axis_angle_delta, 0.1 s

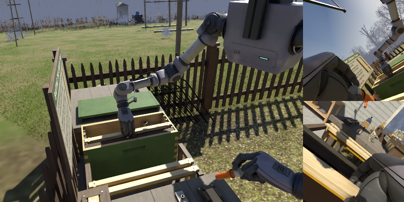R 449 -394 68, 5 15 -99, 30 94 16, 24, tips 14 27 124, 22 66 126, 5 66 126, -13 66 122, -31 60 109. L 457 244 293, 21 -69 -69, -7 70 -72, 16, tips 16 -31 124, 22 -60 124, 5 -63 125, -12 -43 56, -28 -40 51. Base. Camera 956 468 783, -53 -71 -47, -80 61 -1

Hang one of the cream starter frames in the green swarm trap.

right position: -0.2 0.1 -0.6; rotation: -0.17 0.95 -0.26 0.5; gripper: 2.3; thumb: 0.0 0.1 0.0; index: 0.0 0.1 0.0; middle: 0.0 0.0 0.0; ring: 0.0 0.1 -0.1; little: 0.0 0.2 0.0
left position: 0.0 0.1 0.0; gripper: 0.1; thumb: 0.5 -3.5 -1.6; index: -0.1 1.9 -0.9; middle: 0.0 1.6 -0.8; ring: 0.0 0.1 0.1; little: 0.0 0.1 0.1
base: 0.0 0.0 0.0
